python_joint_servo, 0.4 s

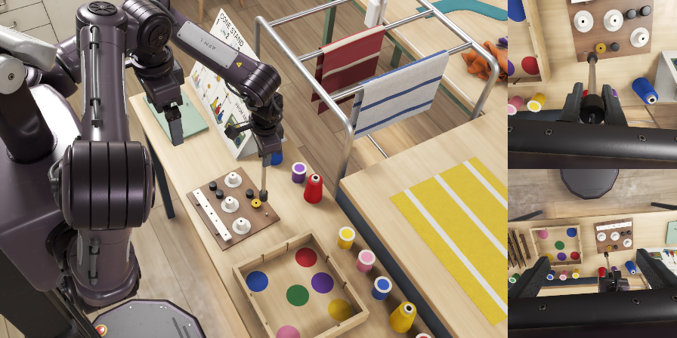R joints 170 16 -108 111 -58 73 -165, 282 2 621, 0 0 -100, 0 100 0, 110. L joints 103 14 -116 81 -69 16 148, 532 61 273, 0 0 -100, 16 99 0, 23. Torso joints 888. Base. Camera 126 -639 1327, 28 52 -81, 88 -48 0
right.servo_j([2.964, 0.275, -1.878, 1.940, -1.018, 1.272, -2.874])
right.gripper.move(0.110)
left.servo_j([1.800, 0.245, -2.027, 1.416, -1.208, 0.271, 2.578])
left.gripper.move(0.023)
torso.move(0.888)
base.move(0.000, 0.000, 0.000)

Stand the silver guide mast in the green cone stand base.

right.servo_j([2.965, 0.276, -1.879, 1.941, -1.019, 1.272, -2.875])
left.servo_j([1.855, 0.536, -2.051, 1.561, -1.238, 0.241, 2.673])
left.gripper.move(0.013)
